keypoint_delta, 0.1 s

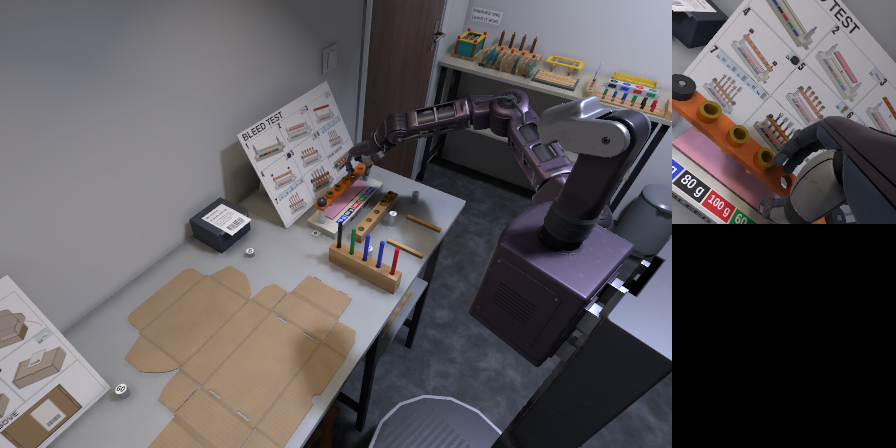R 84 708 972, -1 100 1, -83 -1 55, 32, tips 12 17 105, 20 61 105, 5 62 106, -8 34 55, -18 33 50. Base. Camera 843, 2 69 73, 100 -3 0

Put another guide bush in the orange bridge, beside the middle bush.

R548520492507499495499500499t500500500i500500500m500500500l500500500
